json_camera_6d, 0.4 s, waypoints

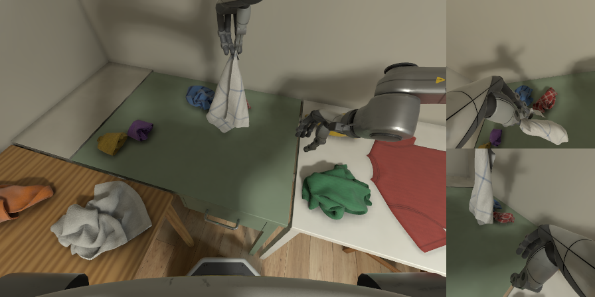R 248 -24 589, -25 59 77, -5 -80 60, 40, tips 14 23 134, 25 79 135, 6 79 135, -11 80 132. L 35 -266 512, 5 69 72, 28 68 -68, 0, tips 19 -52 133, 27 -56 136, 4 -44 131, -11 -50 131. Base. Head 0 53. Camera 1394, 0 -59 -80
{"right": {"position": [0.248, -0.024, 0.589], "rotation": [-0.966, -0.110, -0.236, -0.055, -0.801, 0.596], "gripper": 0.040, "thumb": [0.014, 0.023, 0.134], "index": [0.025, 0.079, 0.135], "middle": [0.006, 0.079, 0.135], "ring": [-0.011, 0.080, 0.132]}, "left": {"position": [0.035, -0.266, 0.512], "rotation": [0.958, -0.237, 0.161, 0.282, 0.680, -0.677], "gripper": 0.000, "thumb": [0.019, -0.052, 0.133], "index": [0.027, -0.056, 0.136], "middle": [0.004, -0.044, 0.131], "ring": [-0.011, -0.050, 0.131]}, "base": [0.000, 0.000, 0.000], "head": [0.000, 0.930]}

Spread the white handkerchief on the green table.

{"right": {"position": [0.248, -0.024, 0.589], "rotation": [-0.966, -0.110, -0.236, -0.055, -0.801, 0.596], "gripper": 0.039, "thumb": [0.014, 0.022, 0.134], "index": [0.025, 0.079, 0.135], "middle": [0.006, 0.078, 0.135], "ring": [-0.011, 0.079, 0.132]}, "left": {"position": [0.032, -0.277, 0.491], "rotation": [0.922, -0.314, 0.226, 0.383, 0.651, -0.655], "gripper": 0.000, "thumb": [0.023, -0.085, 0.114], "index": [0.019, -0.031, 0.123], "middle": [0.005, -0.042, 0.129], "ring": [-0.011, -0.052, 0.131]}, "base": [0.000, 0.000, 0.000], "head": [0.001, 0.931]}
